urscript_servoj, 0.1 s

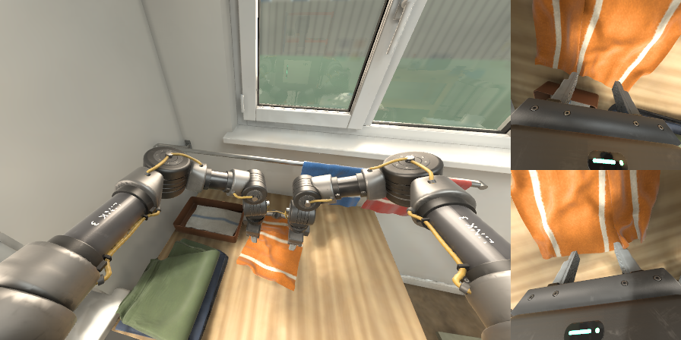R joints 86 15 -114 99 -66 -15 93, 501 -125 103, 13 -2 -99, 98 -16 13, 64. L joints 85 1 -112 83 -66 -10 74, 525 20 103, 14 -2 -99, -98 16 -14, 64. Torso joints 797. Base. Head 3 39. Camera 136 4 744, 78 4 -63, 5 -100 0
servoj([1.5064, 0.2590, -1.9933, 1.7345, -1.1508, -0.2658, 1.6223]) # right
rq_move(107) # right
servoj([1.4793, 0.0176, -1.9505, 1.4571, -1.1436, -0.1829, 1.2837]) # left
rq_move(106) # left
set_torso([0.797])
set_base([0.000, 0.000, 0.0000])
set_head([0.0512, 0.6804])

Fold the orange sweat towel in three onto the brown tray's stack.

servoj([1.4901, 0.2562, -1.9945, 1.7284, -1.1517, -0.2702, 1.6461]) # right
rq_move(114) # right
servoj([1.4683, 0.0123, -1.9604, 1.4288, -1.1265, -0.1707, 1.2370]) # left
rq_move(113) # left
set_base([0.000, 0.000, -0.0006])
